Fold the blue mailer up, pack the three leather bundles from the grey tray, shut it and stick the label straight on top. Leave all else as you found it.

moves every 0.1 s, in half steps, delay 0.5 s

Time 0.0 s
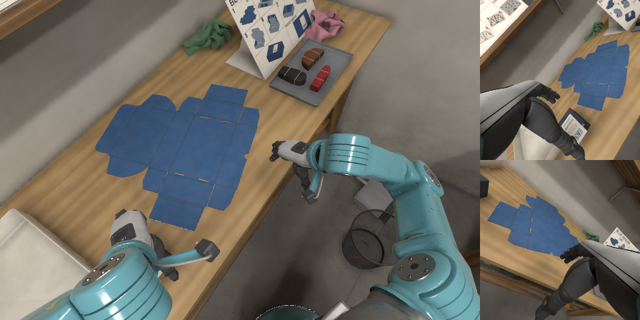C560 R516657326500600500437500578096t515488623i521606624m504606625e586657315 L452620274500600500563500422096t515512623i521394624m504394625e409580212

hold
B501497502
B504488508
B509476515
B513464522
B516454528
B519447533
B522443536
B523441537
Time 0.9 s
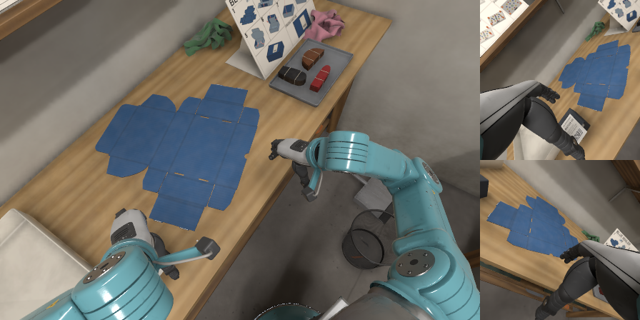C560 R516657330500600500435500576096t515488623i521606624m504606625e586657321 L453620277500600500565500424096t515512623i521394624m504394625e411580213

B522442537
B520445535
B518450531
B516458527
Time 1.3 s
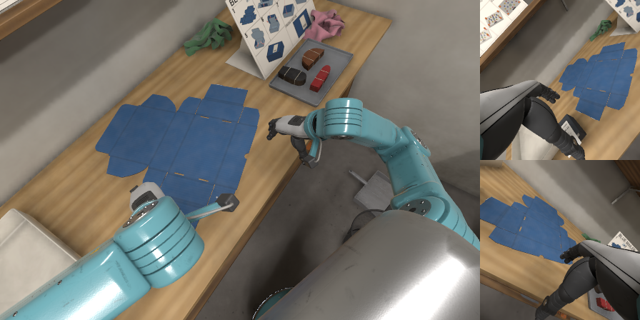C560 R516657350500600500428500570096t515488623i521606624m504606625e586657347 L458620290500600500572500430096t515512623i521394624m504394625e423580223

B512467521
B508478514
B503490506
hold
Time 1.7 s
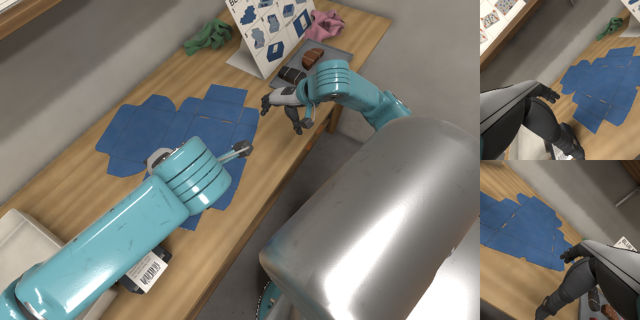C560 R513657371500600500421500562096t515488623i521606624m504606625e583657375 L462620306500600500579500438096t515512623i521394624m504394625e434580235

hold
hold
hold
hold
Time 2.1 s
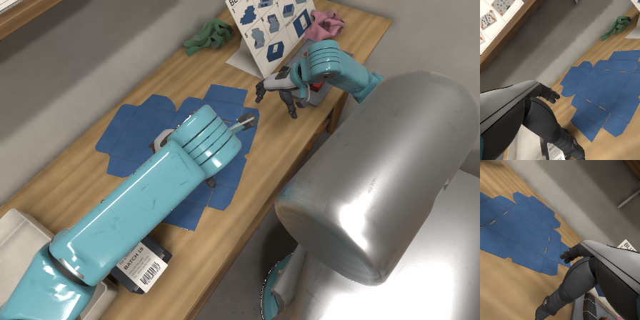C560 R511658380500600500418500558096t515488623i521606624m504606625e581657387 L463620313500600500582500442096t515512623i521394624m504394625e438580240

hold
R464512527505500507500t500501501i500499501m500498500e511484508 L474530510502506502500t500499500i500501500m500502500
R429524554508498511500t500507501i500493501m500493500e512472514 L450560521503512505500t500493501i500507501m500507500
R416530567510498514500t500511501i500488501m500488500e497488508 L438576525505514505500t500489501i500512501m500512500
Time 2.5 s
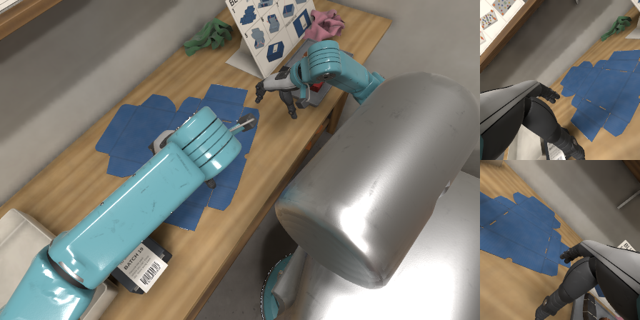C560 R511657379500600500419500558096t515488623i521606624m504606625e581657386 L463620312500600500581500442096t515512623i521394624m504394625e438580240

R418528563510498516500t500514501i500486501m500488500e482512495 L438576525505514505500t500485501i500514501m500512500
R421528559510498518500t500513500i500488500m500488500e469526488 L440574524505514507500t500487500i500512500m500512500
R420528561512498516500t500512500i500489500m500488500e462534482 L440574524507514507500t500488500i500511500m500512500
R420530561512498516500t500513500i500490500m500488500 L440576526507514505500t500487500i500511500m500512500
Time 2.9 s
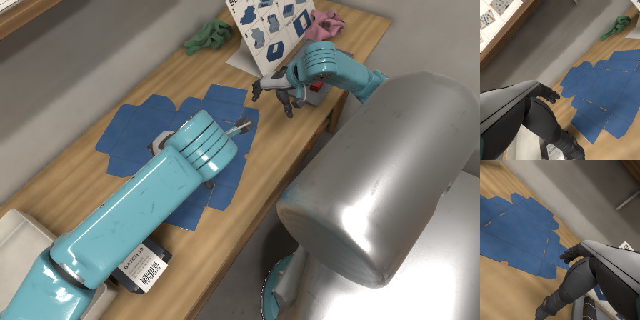C560 R504660384497600503418496558096t515490624i521603625m504604625e582654388 L458626314498600501579502439096t515510624i521397625m504396625e435585239

R418530561512498516500t500513500i500489500m500488500 L440574526507512505500t500487500i500512500m500512500
R418530563512498516500t500511500i500488500m500488500 L440574526505512505500t500489500i500512500m500512500
R418528563510500516500t500510500i500488500m500488500 L438574525505512505500t500491500i500512500m500512500
R418530563510500516500t500508500i500494500m500495500 L438574523507512505500t500492500i500506500m500505500e492544487
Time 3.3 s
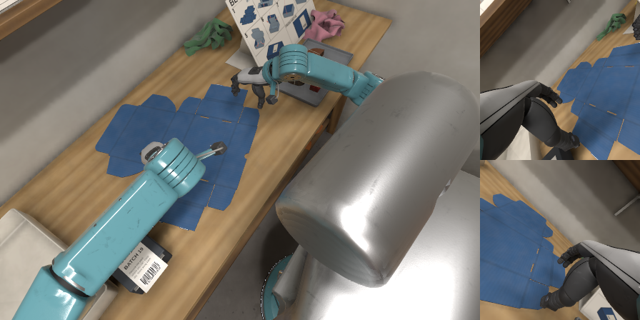C560 R487666398486599509419483556066t515507624i521586626m504588625e576658386 L445642319494600505572507431066t515493624i521414625m504412625e430596235

R418530563510498516500t500502500i500495500m500495500 L438574523507512505500t500498500i500504500m500505500
R418530563512498516500t500503500m500497500 L440574526507514505500t500497500i500502500m500503500
R418528563510498516500t500502499i500496499m500498499 L438574525508514503500t500498499i500504499m500502499
R416530561510498516500t501510498i500493498m500496499 L438574525508512503500t500491498i500507498m500503499
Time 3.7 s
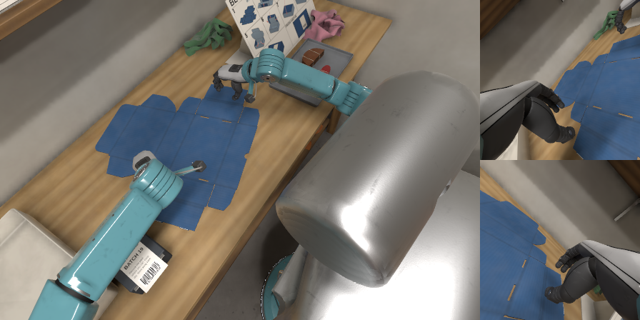C560 R469672411476596516420472553037t515520624i521572626m504573625e566662384 L432657325492599509565512425037t515480624i521428626m504427625e427608233

R423526558510500514500t500501500i500499500m500499500 L442570522505510505500t500499500i500501500m500501500
R450518535507500509500t500505500i500498500m500498500 L463544515t500495499i500503500m500502500
R482504514t499497501i500504501m500501501 Lt500503501i500496501m500500501
L500498502502500500500
